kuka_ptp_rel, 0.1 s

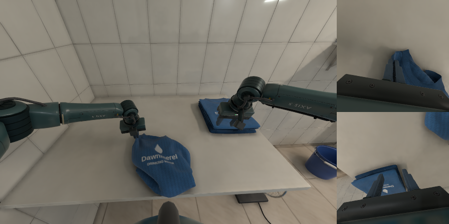R joints 97 54 -97 106 -103 76 -122, 519 -250 967, 34 -2 -94, 7 100 0, 50. L joints 89 31 -109 85 -103 66 -109, 559 172 843, 23 6 -97, 22 -97 -1, 4. Torso joints 377. Base. Head 0 36. Camera 117 0 1320, 81 0 -59, 0 -100 0

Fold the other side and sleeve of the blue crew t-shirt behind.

L: PTP_REL {A1 0.50, A2 0.18, A3 0.22, A4 0.48, A5 0.28, A6 0.53, A7 0.07}
L: GRIP(1.0)
